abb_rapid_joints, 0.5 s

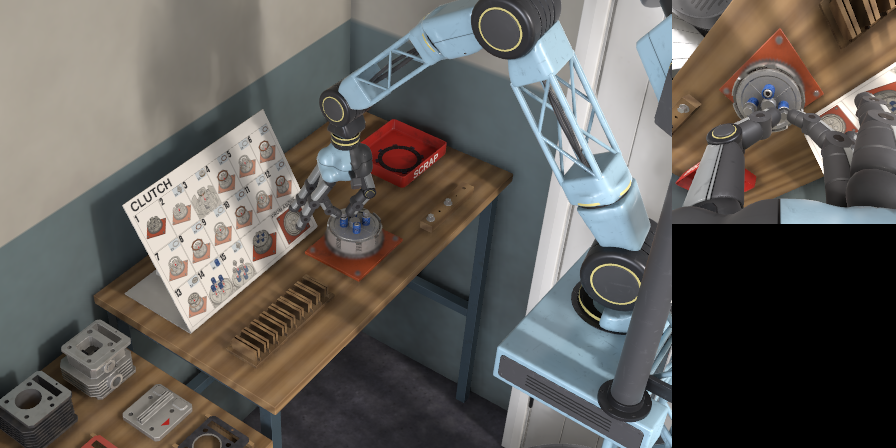R joints -11 27 -8 110 6 43 -51, 668 50 115, 0 1 -100, 64 77 1, 7, tips 0 -16 176, 30 100 175, 0 14 178, -30 103 173. Torso joints 487. Base. Camera -359 1367 1486, 48 -60 -65, -78 -63 1
MoveAbsJ [-10.9,27.3,-8.0,110.3,6.1,42.8,-50.8], vmax, fine, tool0;
g_MoveTo 6.9;
Set_thumb [0.0,-16.3,175.6];
Set_index [30.3,99.6,174.6];
Set_middle [0.0,13.9,177.7];
Set_ring [-30.3,103.5,173.1];
Set_torso [486.9];
Set_base [0.0,0.0,0.0];

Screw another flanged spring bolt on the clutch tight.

MoveAbsJ [-21.2,28.5,-20.9,110.5,14.7,43.3,-2.2], vmax, fine, tool0;
g_MoveTo 0.0;
Set_thumb [0.0,-7.7,172.0];
Set_index [30.3,98.6,175.1];
Set_middle [0.0,0.3,171.7];
Set_ring [-30.3,107.6,169.9];
